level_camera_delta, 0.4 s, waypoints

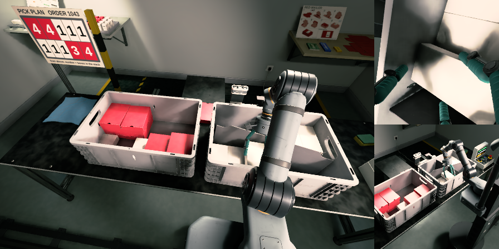R 332 703 405, -9 86 -49, -77 25 58, 105. Base. Head 10 49. Camera 871, 0 75 66, 100 0 0

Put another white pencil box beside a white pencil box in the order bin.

R473361505500500500483 B500500500
